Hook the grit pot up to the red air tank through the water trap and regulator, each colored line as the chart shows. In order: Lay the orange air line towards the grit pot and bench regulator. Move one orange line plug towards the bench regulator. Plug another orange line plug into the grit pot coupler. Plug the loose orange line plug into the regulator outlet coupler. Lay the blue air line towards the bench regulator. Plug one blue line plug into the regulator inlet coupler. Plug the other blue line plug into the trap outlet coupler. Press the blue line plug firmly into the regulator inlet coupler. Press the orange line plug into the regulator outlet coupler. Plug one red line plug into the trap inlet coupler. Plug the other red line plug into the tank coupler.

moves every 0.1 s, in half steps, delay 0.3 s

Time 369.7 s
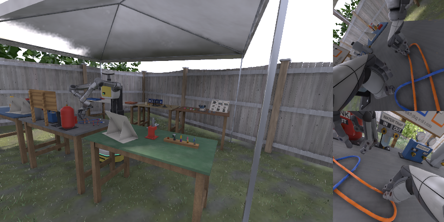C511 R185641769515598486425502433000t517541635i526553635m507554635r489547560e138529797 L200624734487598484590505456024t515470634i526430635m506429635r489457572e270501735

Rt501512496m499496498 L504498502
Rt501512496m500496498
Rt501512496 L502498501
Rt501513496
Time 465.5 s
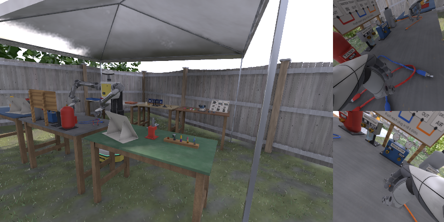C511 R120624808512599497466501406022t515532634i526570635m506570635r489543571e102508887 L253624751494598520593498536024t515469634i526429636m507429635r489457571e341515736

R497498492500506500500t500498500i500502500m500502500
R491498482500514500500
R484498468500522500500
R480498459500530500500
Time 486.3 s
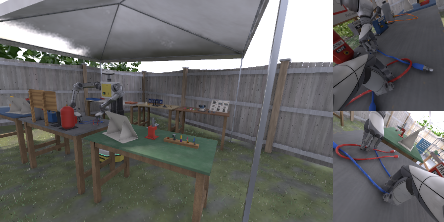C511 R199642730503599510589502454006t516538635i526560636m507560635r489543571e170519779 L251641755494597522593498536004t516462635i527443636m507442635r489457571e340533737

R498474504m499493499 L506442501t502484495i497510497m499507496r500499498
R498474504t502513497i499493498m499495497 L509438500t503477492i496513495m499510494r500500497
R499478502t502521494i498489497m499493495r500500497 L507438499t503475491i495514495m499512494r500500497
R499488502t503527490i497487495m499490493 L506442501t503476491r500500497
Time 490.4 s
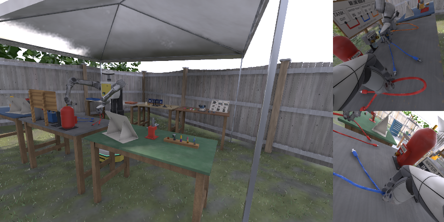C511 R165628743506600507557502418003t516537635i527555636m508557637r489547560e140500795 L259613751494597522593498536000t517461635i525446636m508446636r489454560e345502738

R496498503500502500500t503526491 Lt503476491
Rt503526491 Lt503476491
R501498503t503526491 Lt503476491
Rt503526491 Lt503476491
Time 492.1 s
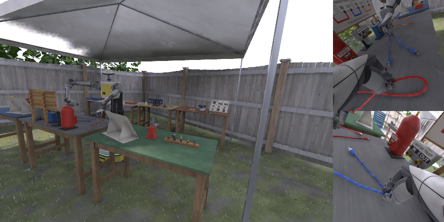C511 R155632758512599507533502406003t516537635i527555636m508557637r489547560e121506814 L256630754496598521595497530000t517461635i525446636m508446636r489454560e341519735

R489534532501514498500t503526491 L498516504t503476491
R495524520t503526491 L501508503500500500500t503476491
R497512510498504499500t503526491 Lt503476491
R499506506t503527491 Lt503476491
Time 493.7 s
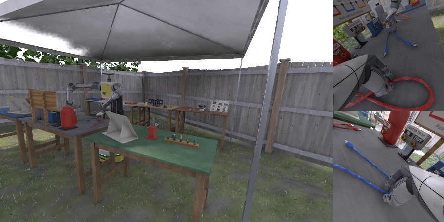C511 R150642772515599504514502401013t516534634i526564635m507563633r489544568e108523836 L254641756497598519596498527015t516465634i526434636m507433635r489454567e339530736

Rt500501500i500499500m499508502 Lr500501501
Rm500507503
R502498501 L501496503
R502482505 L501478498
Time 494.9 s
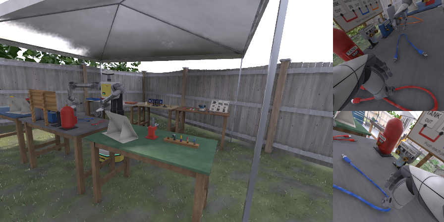C511 R157625765511599493509492401030t515528634i525573635m506574636r489544571e105518843 L256624750493598518590498544028t515471634i525427635m507427635r489457571e347520738

R592484451489514504500 L510474480497462501500
R603498474503512499500 L511474481498462499500
R608510497514510494500 L510474480500464500500
R607518509519510489500 L508474479500464500500
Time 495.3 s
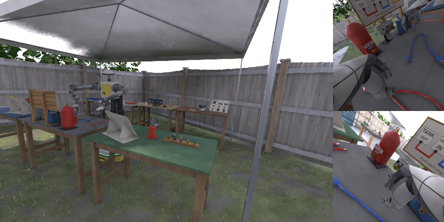C511 R172618750504598479501479402029t515528634i525573635m506574635r489544571e109531836 L257619745488598516574498567028t515471634i525427635m507427635r489457571e356523744

R600522513521510488500e556532434 L507474481498462499500
R589520514519508489500 L507474481498462499500
R574514513515506492500 L507474481498464499500
R550510511512504494500 L506474483498464499500
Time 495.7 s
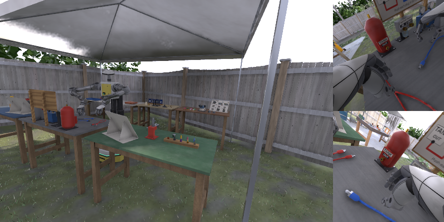C511 R195621749508599489492490401029t515528634i525573635m506574635r489544571e119540821 L260613740484598512553498585028t515471634i525427635m507427635r489457571e359525746

R530504508507502495500 L504472482498462499500
R513502504 L504472482498462499500
R506502505501500498500 L504474482498464499500
L507474481498464499500
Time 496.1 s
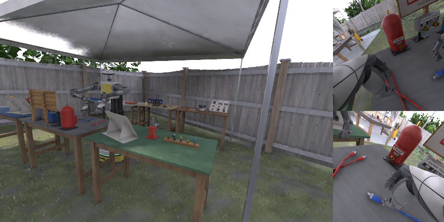C511 R209624751514599499487501401029t515528634i525573635m506574635r489544571e128546811 L261608735481598506527499596028t515471634i525427635m507427635r489457571e359525746

L507474481498464499500e475496483
L507474481499464497500e473500482
R499498502 L505472480499462497500e471502482
L504474482501462498500
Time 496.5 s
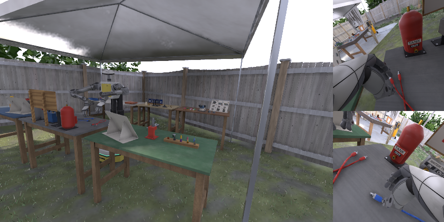C511 R211624752515599500487502401029t515528634i525573635m506574635r489544571e130547810 L263602729480598500499500600028t515471634i525427635m507427635r489457571e356526744

L504474482500464500500
L505474480498464499500
L504474482499464497500
L503476484499468497500
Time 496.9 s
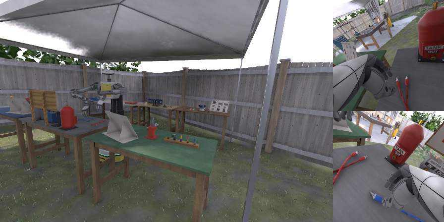C511 R211624751515599500487502401029t515528634i525573635m506574635r489544571e130547810 L265597725481598495471499596028t515471634i525427635m507427635r489457571e351526741

L502480487501474498500
L503486490500480500500
L500490496498488499500
L500494500
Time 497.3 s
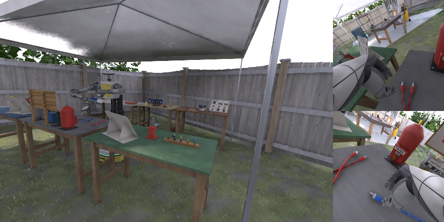C511 R211624751515599500487502401029t515528634i525573635m506574635r489544571e130547810 L266592720483598489448500586028t515471634i525427635m507427635r489457571e346526738

L499498502500498500500
hold
hold
R502514501
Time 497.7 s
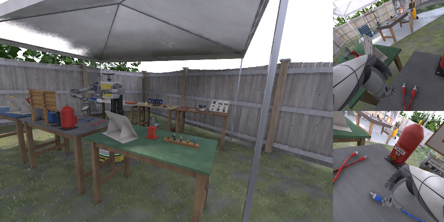C511 R211624751515599500487502401029t515528634i525573635m506574635r489544571e130547810 L266590719484598488442500581028t515471634i525427635m507427635r489457571e343526737

R504532500
R507544499
R507550499
R508550502
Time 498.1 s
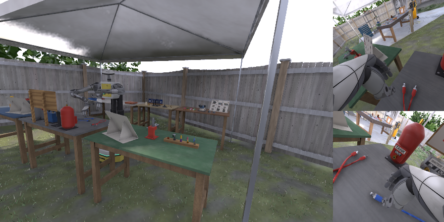C511 R211627751515599500487502401029t515528634i525573635m506574635r489544571e130547810 L266590718484598488442500581028t515471634i525427635m507427635r489457571e343526737

R508548502499502502500
R505538503
R503524504
R503512504
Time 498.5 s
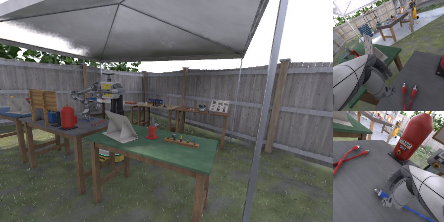C511 R213637751515599500487502401029t515528634i525573635m506574635r489544571e133554810 L266590718484598488442500581028t515471634i525427635m507427635r489457571e343526737

hold
R500504504m501501501
Rm501501502
Ri500499500
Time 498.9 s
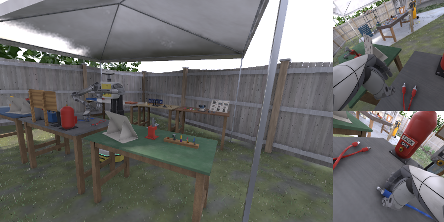C511 R213642750514599500486501401029t515528634i525573635m506572634r489544571e136558810 L266590719484598488442500581028t515471634i525427635m507427635r489457571e343526737

Rt501504500i500495500m500497501
Rm500497501
Rt501504500i500495500m500497501
Rt501503500i500495500m500497501
Rt500503500i500495500m500497501
Rt500503500i500495500m500496501
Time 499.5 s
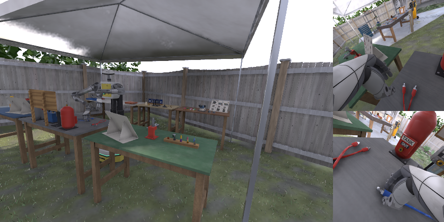C511 R213642750514599499486501401022t515531634i525569635m507570634r489544571e136558810 L266590718484598488442500581028t515471634i525427635m507427635r489457571e343526737

Rt500499500i500499500
Rm500496501
Rm500496500
Rm500496500
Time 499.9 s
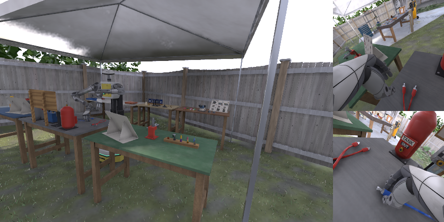C511 R214641750514599499486501401016t516533634i526565636m507567635r489544571e136558810 L266590718484598488442500581028t515471634i525427635m507427635r489457571e343526737

Rt500501500i500499500m500501501
Rt501512497i499494498m500497499r500500499
Rt502523493i498489496m499492497r500500497
R499500506t503528489i498486494m499488494
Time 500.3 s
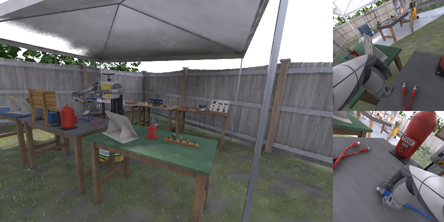C511 R214642750514599499486501401017t515531634i526564636m507564635r489544571e136558810 L266590718484598488442500581028t515471634i525427635m507427635r489457571e343526737

R499482506t502526490m499488495r500500497
R494458504501502498500t502526490i498486495m499488495r500500497
R477434498497510496500t502526491i497486495r500500497
R458424491493520497500t502526490r500500497
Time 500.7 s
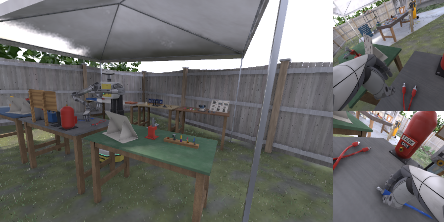C511 R214641751514599500486502401012t516535634i526563635m507564634r489544569e136558810 L266590718484598488442500581028t515471634i525427635m507427635r489457571e343526737

R440442487490528497500t502523491i497487495m500489495r500501497
R430464484490534497500t502526490i497486494m500488494r500501497
R426476482490538497500t502526490r500501497
R428480483487538498500t502526490
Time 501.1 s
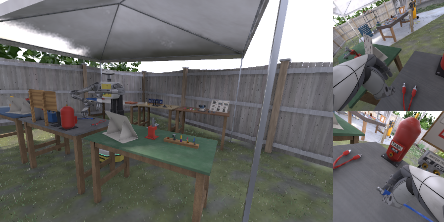C511 R207628749516599495476499403012t516535634i526563635m506563635r490544565e131552812 L266590718484598488442500581028t515471634i525427635m507427635r489457571e343526737

R428482483487536498500t502526490r500501498
R428482483488536501500t502526490i498486495
R429480481488536503500t502526490r499501499
R429480481488538503500t502526490
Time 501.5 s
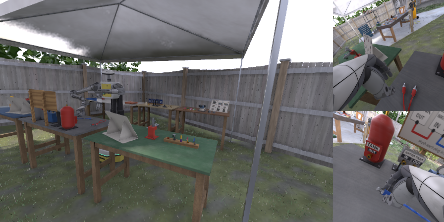C511 R192623744515597483451492413012t516535634i525563635m507563635r489545561e125551818 L266590718484598488442500581028t515471634i525427635m507427635r489457571e343526737

R428482483488538503500t502526490
R430482484489536504500t502526490
R432486489492538503500t502526490
R436490494497538501500t502526490
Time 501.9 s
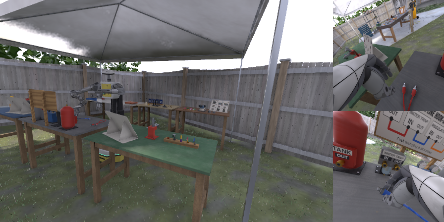C511 R176619739508595471429485431012t516535634i526563635m507563635r489546560e122551822 L266590718484598488442500581028t515471634i525427635m507427635r489457571e343526737

R443498503504536495500t502526490
R446502510509536491500t501526490e499488493
R451508519511534487500t501523492i498488495m499489495e496484494
R455510520512532484500t500519493i498489496m499491496
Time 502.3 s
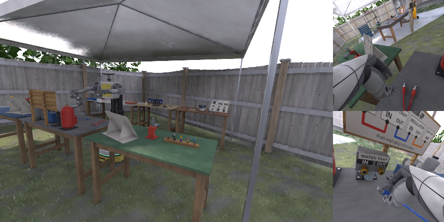C511 R161616737499594466413482454012t516535634i526563635m507563635r488546560e122551823 L266590718484598488442500581028t515471634i525427635m507427635r489457571e343526737

R457512524513532482500t500518494i498490496m499492496
R457512524511530481500t500518494
R455512525511530481500t500518494
R455512525510530478500t500519494i498491497
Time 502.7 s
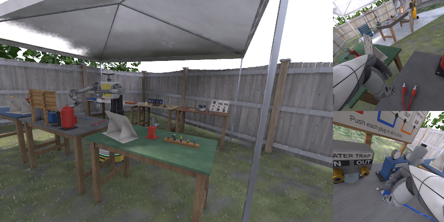C511 R151619741502597474403496476013t516534634i526563635m507563635r488546560e120549824 L266590718484598488442500581028t515471634i525427635m507427635r489457571e343526737

R457514526509530478500t500519494
R457514526506530478500t500519494
R454514527504530478500t500519494
R454512527504530478500t500518494
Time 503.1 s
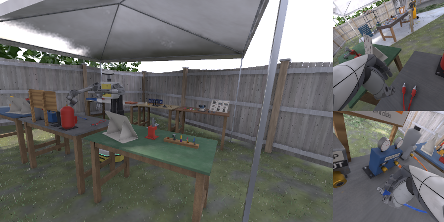C511 R141622746512597480401512499013t516534634i525563635m507563634r488546560e118550828 L266590718484598488442500581028t515471634i525427635m507427635r489457571e343526737

R452514526502530477500t500518494
R453514519501530476500t500518494
R454512504501524480500t500520493i498490496m500491496
R455508487500518487500t500518494m500492497
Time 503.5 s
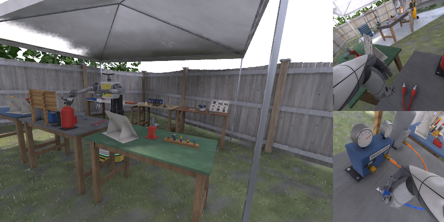C511 R132625751524595480407528522013t516534634i525563635m507563635r488546560e115552835 L266590719484598488442500581028t515471634i525427635m507427635r489457571e343526737

R470504479499510493500t500518494 L502498501
R484500479499504497500t500520493m499491496
R495498487t500523492i499489496m499490495
R498496495t499518494i499491497m499492496
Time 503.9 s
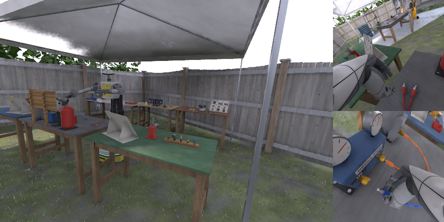C511 R122628750532591475416540537013t516534634i525563635m507563635r488546560e114553838 L266590719484598488442500581028t515471634i525427635m507427635r489457571e343526737

Rt499518494
Rt499518494
R502498501t499518494
Rt499518494
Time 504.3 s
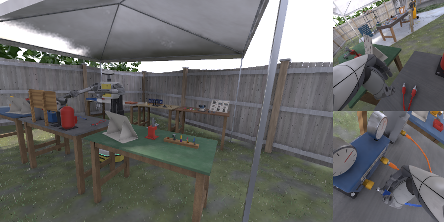C511 R121628748533591475417541538013t516534634i526563635m507563635r488546560e116553836 L266590718484598488442500581028t515471634i525427635m507427635r489457571e343526737

Rt499518494
Rt499518494
Rt499518494
R504496502t499518494
Rt499518494
Rt499518494
Rt499518494
Rt499518494
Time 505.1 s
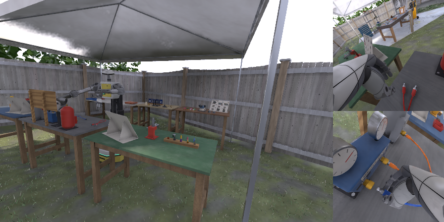C511 R121628747533591474417541538013t516534634i526563635m507563635r488546560e116553835 L266590719484598488442500581028t515471634i525427635m507427635r489457571e343526737

R500498500t499518494
R500498496503500499500t499518494
R499498493505502498500t499518494
R496498489505502498500t499518494
R496498489t498518494
R495498491t498518494
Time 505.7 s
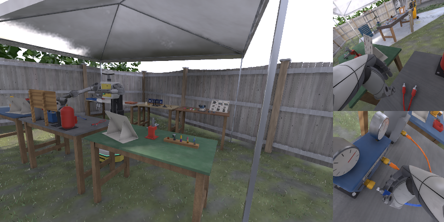C511 R121628746533591476417541538013t516534634i526563635m507563635r488546560e116553834 L266590719484598488442500581028t515471634i525427635m507427635r489457571e343526737

R496498494500500500500t498518494
R497496492t498518494
R498496495t498518494
R499498497t498518494
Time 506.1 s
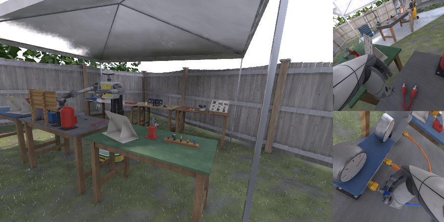C511 R120628744534591477417540539013t516534634i526563635m507563635r488546560e118553831 L266590718484598488442500581028t515471634i525427635m507427635r489457571e343526737

Rt499521492i498490496m500490495
Rt499524491i498488496m500489495
Rt499527490i498487495m499488494
R499498497t499526490
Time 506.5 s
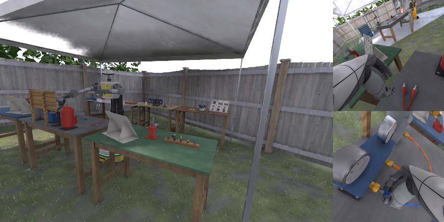C511 R120628743534591478417540539013t516534634i525563635m507563635r488546560e118553829 L266590719484598488442500581028t515471634i525427635m507427635r489457571e343526737

R496498489t499526490
R494498484t499526490
R493500481497500501500t499526490
R492498480t499527489
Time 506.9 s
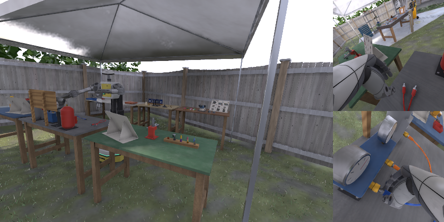C511 R120628743534591478417540539012t516534634i526562635m507563635r488546560e118553829 L266590719484598488442500581028t515471634i525427635m507427635r489457571e343526737

R491498478t503527490i497487495
R493500479t503527490
R494500484t503527490m500489495
R498500490t503527489
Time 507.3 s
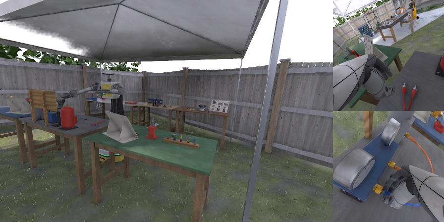C511 R118628741534591477417541539012t516534634i526562635m506563634r488546560e120553827 L266590719484598488442500581028t515471634i525427635m507427635r489457571e343526737

R501500498t503527489
R503500504t503527489e503510504
R505500507t503527490
R505500507t503527490
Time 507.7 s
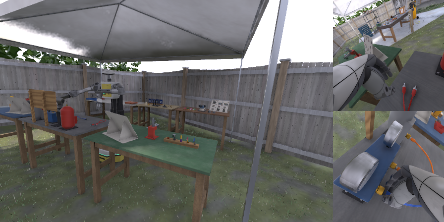C511 R118628739534591477417540539012t516534634i524562635m507563634r488546560e121553826 L266590719484598488442500581028t515471634i525427635m507427635r489457571e343526737

Rt503526490
Rt503526490
Rt503526490
Rt503526490
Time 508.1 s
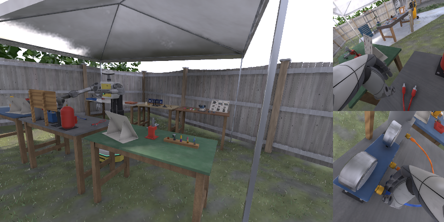C511 R118628740534591477417540539012t516535634i525562635m507563634r488546560e120553827 L266590718484598488442500581028t515471634i525427635m507427635r489457571e343526737

Rt501514496i499493498m499494498
R505502504t500501500i500499500m500499500
Rt500499500i500501500m500501500
R504502502
R501492507t500500499i500501500m500501500
R498472519t500499500i500501500m500501500
R498452528500496504500t499496500i500505500m500505500r500500501
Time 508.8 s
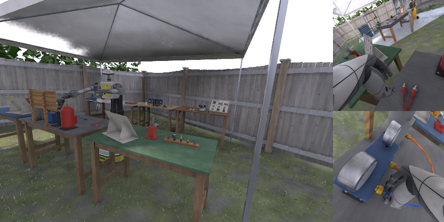C511 R118628740534591476417540539015t516533634i525563636m507564635r488546560e120553828 L266590719484598488442500581028t515471634i525427635m507427635r489457571e344526737

R505438531501488512500t499497500i500506500r500498505
R520446523500480518500i500505500m500505500r500499506
R533468509500474522500r501499506
R540486499499472524500t500501501r501499506
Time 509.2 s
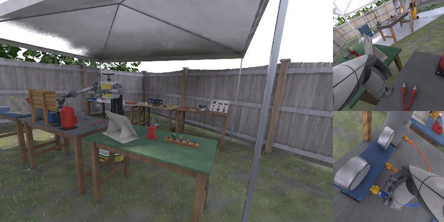C511 R118623743533592477416539538018t515531634i525565635m507566635r488546560e117551831 L266590718484598488442500581028t515471634i525427635m507427635r489457571e344526737

R541494493497472525500m499500501
R541496493495472524500r500499503
R542496496493472523500
R541498498493472523500
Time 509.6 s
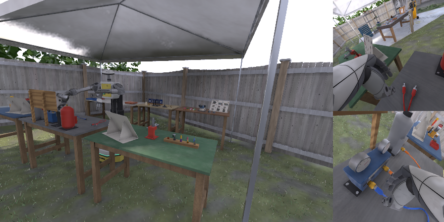C511 R123616746521596481406525522025t515530634i525570635m507571635r489544568e114546832 L266590719484598488442500581028t515471634i525427635m507427635r489457571e343526737

R541498498491472522500
R541498498490470522500
R539498497488470521500
R539498501486470520500
